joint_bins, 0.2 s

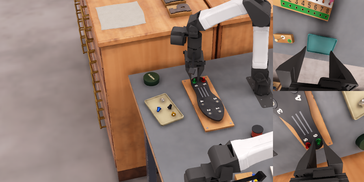R joints -24 5 115 60 90 77, 328 -372 834, 0 0 -100, 98 -19 0, 25. L joints -1 24 78 77 88 2, 396 295 889, 1 -4 -100, -4 100 -4, 75. Camera 725 1032 2048, -8 -75 -66, -99 16 -6

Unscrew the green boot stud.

128 114 143 127 128 214 85 128 128 128 128 128 128 255
